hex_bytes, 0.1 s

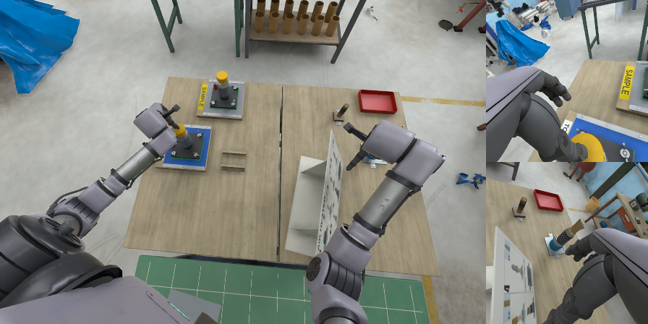R 367 606 252, -4 99 -13, 80 11 59, 96, tips 15 -12 123, 26 105 124, 5 106 125, -16 106 122, -40 102 103. L -285 725 462, 22 96 19, 64 0 -77, 69, tips 15 -4 124, 24 -89 125, 5 -89 125, -11 -40 66, -27 -38 60. Base. Camera 924, 0 93 36, 100 0 0

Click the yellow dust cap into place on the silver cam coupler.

8008008008008008000008008008008008008008008008008008008008008008007ED7FC83A800800800461800800800800800800800800800800800800800800800800800800
